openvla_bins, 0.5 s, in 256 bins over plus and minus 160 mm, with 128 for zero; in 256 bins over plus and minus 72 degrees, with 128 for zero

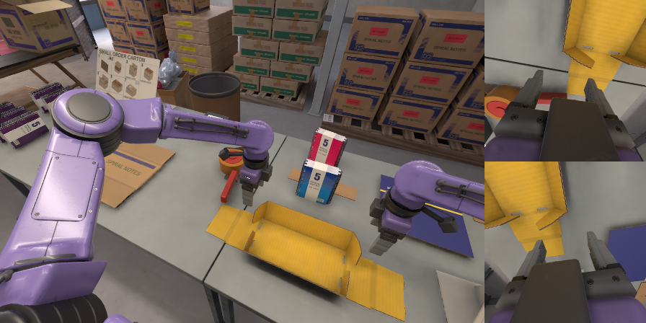R 347 191 586, 0 74 67, 43 -61 67, 76. L 35 92 695, 0 73 68, -43 61 -66, 76. Base. Head 26 43. Camera 636, 0 -74 -68

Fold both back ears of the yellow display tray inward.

127 145 142 129 128 128 205 127 145 142 128 128 128 206 128 128 128 128 128
